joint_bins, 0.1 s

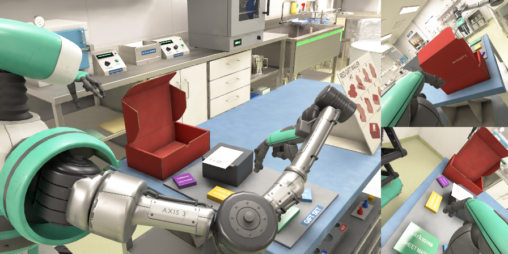R joints 76 57 -38 74 106 -108 -72, 516 -349 986, 0 1 -100, -5 100 1, 93, tips 15 -7 124, 24 101 126, 6 101 125, -10 41 66, -22 39 60. L joints 37 105 -29 93 164 -70 -82, 449 397 1027, 18 -37 -91, -40 82 -42, 96, tips 15 12 123, 23 -104 125, 6 -106 126, -10 -40 66, -22 -39 60. Torso joints 192. Base. Camera -138 -721 1424, 64 66 -39, 70 -71 -3

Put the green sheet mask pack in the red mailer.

119 130 126 130 128 136 122 246 128 128 128 128 128 128 128 128 128 128 128 128 128 128 128 128 128 128 128 128 128 128 255 128 128 128 128 128 128 128 128 128 128 128 128 128 128 128 128 128 128 128
